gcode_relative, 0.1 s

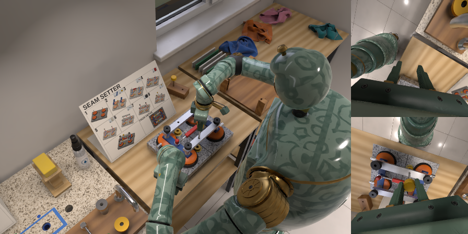R 357 -68 222, -1 0 -100, -26 97 0, 29. L 345 200 141, 0 0 -100, 100 2 0, 41. Base. Camera 114 613 1123, 30 -57 -77, -87 -49 2

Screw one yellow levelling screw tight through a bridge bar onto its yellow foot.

T1 G91 G1 X0.1 Y0.1 Z-8.8 A0.1 B-0.2 C0.0 S22.6
